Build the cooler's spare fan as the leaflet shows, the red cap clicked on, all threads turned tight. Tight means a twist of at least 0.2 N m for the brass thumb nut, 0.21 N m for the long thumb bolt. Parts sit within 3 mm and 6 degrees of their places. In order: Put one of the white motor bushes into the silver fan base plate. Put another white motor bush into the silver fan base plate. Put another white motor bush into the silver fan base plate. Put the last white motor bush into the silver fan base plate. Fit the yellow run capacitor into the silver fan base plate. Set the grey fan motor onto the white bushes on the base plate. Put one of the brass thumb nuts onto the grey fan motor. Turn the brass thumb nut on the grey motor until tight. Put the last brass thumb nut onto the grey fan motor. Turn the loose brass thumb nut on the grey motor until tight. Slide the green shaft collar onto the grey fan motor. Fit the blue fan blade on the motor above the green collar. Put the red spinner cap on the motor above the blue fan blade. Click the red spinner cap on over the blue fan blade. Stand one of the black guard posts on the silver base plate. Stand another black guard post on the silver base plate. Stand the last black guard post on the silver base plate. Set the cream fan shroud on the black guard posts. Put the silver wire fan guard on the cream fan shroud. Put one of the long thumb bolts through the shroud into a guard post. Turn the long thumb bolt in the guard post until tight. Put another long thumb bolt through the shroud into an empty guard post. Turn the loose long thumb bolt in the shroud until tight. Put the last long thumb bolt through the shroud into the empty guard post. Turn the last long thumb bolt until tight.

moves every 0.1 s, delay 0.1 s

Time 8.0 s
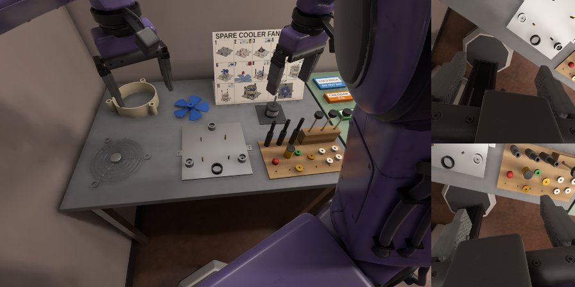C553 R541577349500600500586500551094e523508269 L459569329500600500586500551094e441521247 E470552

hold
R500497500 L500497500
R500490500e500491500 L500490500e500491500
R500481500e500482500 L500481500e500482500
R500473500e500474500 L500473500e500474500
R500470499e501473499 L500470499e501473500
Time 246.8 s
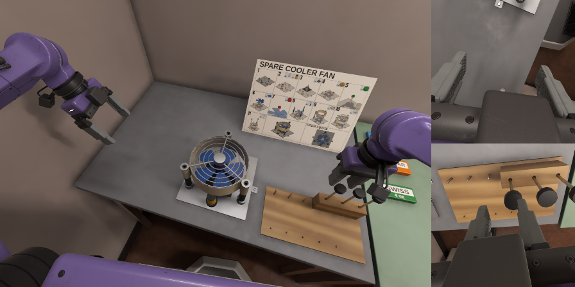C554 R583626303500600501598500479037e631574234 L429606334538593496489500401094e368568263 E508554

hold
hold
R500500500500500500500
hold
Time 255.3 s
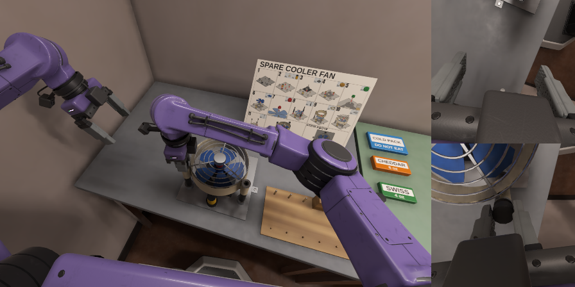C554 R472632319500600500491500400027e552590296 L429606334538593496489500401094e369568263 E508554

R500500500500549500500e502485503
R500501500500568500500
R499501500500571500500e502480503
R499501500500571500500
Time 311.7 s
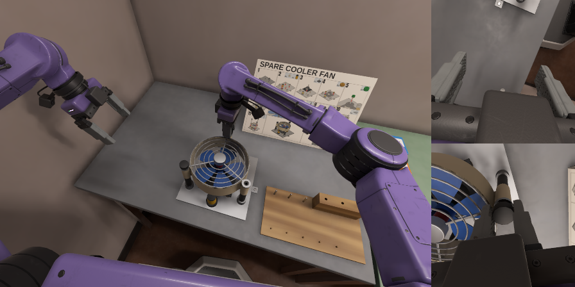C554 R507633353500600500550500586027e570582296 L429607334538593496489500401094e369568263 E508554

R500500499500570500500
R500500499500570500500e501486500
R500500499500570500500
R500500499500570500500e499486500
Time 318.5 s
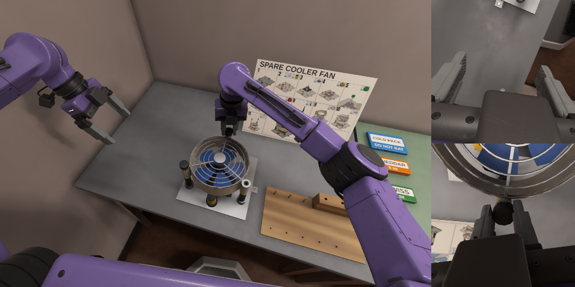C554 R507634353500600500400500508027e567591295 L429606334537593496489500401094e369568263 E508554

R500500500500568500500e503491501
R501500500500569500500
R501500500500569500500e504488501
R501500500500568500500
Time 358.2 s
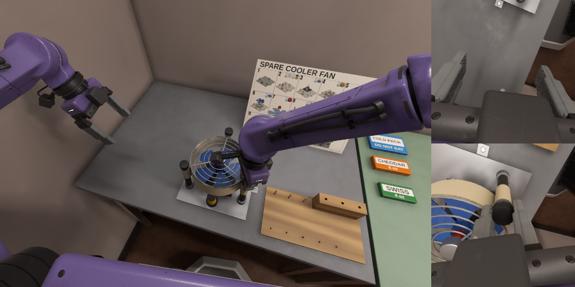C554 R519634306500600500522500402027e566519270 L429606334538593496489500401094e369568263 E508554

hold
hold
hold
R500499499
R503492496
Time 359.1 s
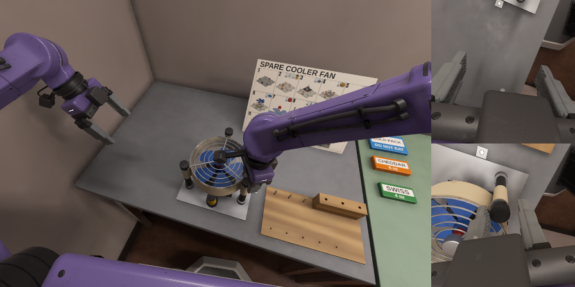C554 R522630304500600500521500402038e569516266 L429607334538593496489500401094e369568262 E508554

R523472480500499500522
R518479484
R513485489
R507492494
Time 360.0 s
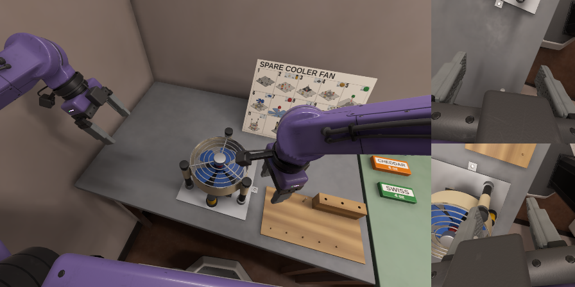C554 R531618295500600500522500402060e582511251 L429607334538593496489500401094e369568263 E508554

hold
R501499500
hold
hold
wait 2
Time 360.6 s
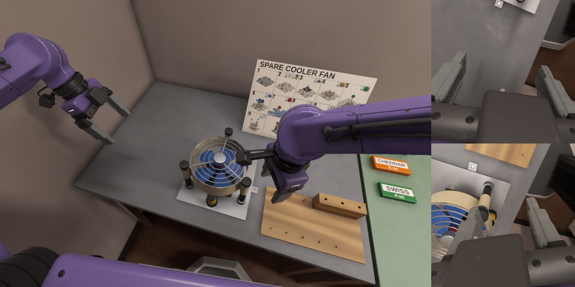C554 R532617296500600500522500402060e582511251 L429607334538593496489500401094e369568263 E508554

hold
hold
hold
hold
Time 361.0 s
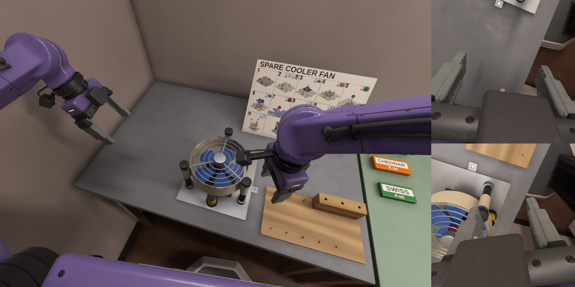C554 R532617296500600500522500402060e582511251 L429607334538593496489500401094e369568263 E508554

hold
hold
hold
hold
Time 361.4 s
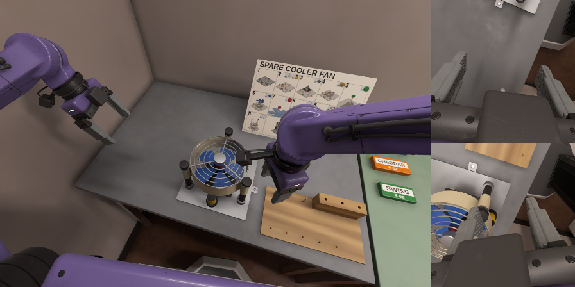C554 R532617296500600500522500402060e582511251 L429607334538593496489500401094e369568263 E508554

done
